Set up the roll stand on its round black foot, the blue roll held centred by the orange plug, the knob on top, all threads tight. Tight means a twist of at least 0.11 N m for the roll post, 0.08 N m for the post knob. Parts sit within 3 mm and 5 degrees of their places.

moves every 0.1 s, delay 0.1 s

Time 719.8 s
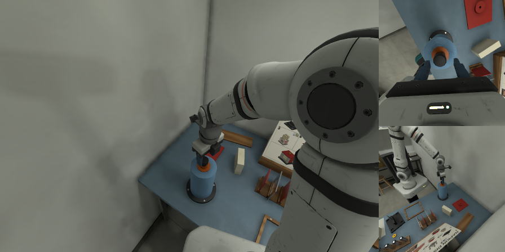C545 R519636347497600504578500563068e540516277

R524479511512508510540
R525484512514508510533
R524486512515508510500
R523487512516508510500
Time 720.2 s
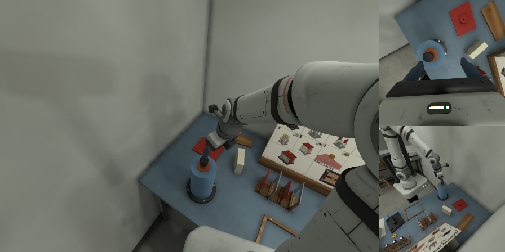C545 R528629351486597521584500555100e544514268

R524487513516509510500
R527485513516509509500
R529484513516508507500
R530485512512506505500
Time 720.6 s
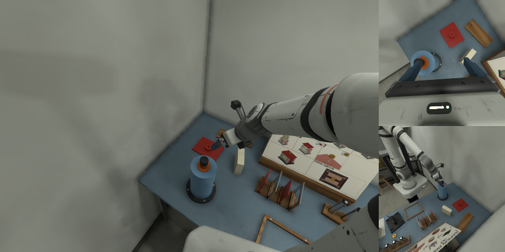C545 R538624356478587543590501544110e547513260

R527487510507503503500
R518491507503501501500
R509495504
hold
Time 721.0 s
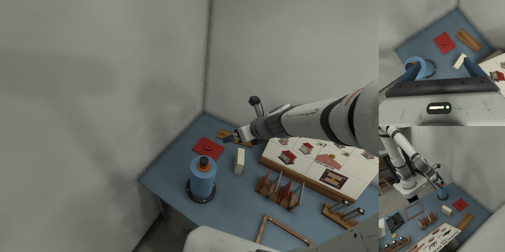C545 R548619359477582552591500540110e547513257

hold
hold
hold
hold
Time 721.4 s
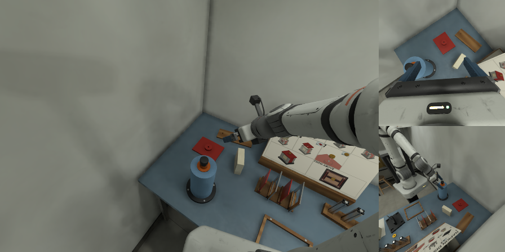C545 R548619360477582552591500540110e547513257

hold
hold
hold
hold
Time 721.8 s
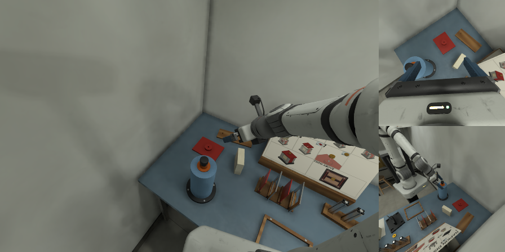C545 R548619360477582552591500540110e548513257

done
